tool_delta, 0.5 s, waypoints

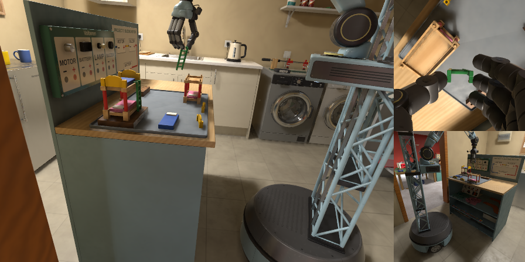R -59 31 1092, 0 100 1, -79 0 -61, 35, tips 0 -29 176, 30 27 178, 0 29 178, -30 26 178. Base. Camera 1139, 3 40 92, 100 -8 0

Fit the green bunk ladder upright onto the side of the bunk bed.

R527364501500501436486t500502499i500500500m500498500r500500500
